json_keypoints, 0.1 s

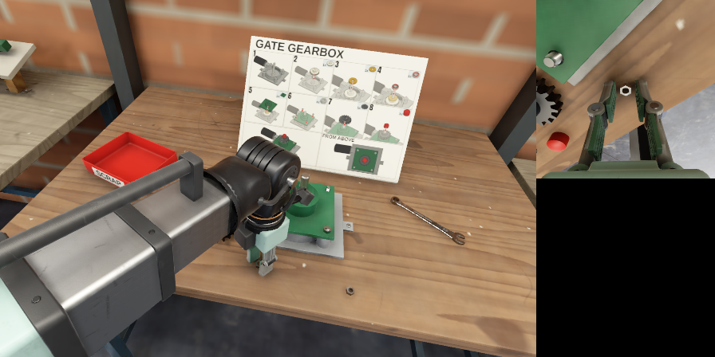R 632 16 16, 0 0 -100, -16 -99 0, 23. Base. Camera 384 -172 512, 59 44 -68, 64 -76 6
{"arm": {"points": [632.1, 16.2, 136.5, 635.6, 37.4, 16.4, 628.7, -5.5, 16.5]}, "base": [0.0, 0.0, 0.000]}

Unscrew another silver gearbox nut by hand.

{"arm": {"points": [634.2, 15.4, 157.5, 639.7, 36.2, 37.4, 628.7, -5.9, 37.5]}}
